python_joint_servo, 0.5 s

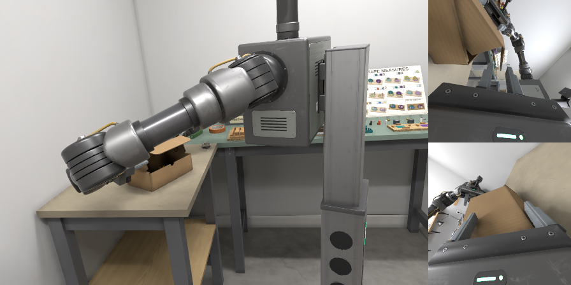R joints 74 31 -109 80 10 30 -67, 609 -27 988, 14 97 -20, 74 -24 -63, 103. L joints 65 50 -92 85 -8 62 -49, 517 174 1025, -15 -99 -3, -25 1 97, 28. Torso joints 796. Base. Camera -197 921 1365, 48 -83 -30, -88 -47 -10
right.servo_j([1.283, 0.542, -1.907, 1.396, 0.183, 0.515, -1.178])
right.gripper.move(0.103)
left.servo_j([1.134, 0.874, -1.607, 1.483, -0.148, 1.074, -0.849])
left.gripper.move(0.028)
torso.move(0.796)
base.move(0.000, 0.000, 0.000)

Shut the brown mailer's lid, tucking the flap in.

right.servo_j([1.281, 0.540, -1.907, 1.388, 0.184, 0.521, -1.179])
left.servo_j([1.589, 0.889, -1.811, 1.932, -0.665, 0.493, -0.649])
left.gripper.move(0.083)
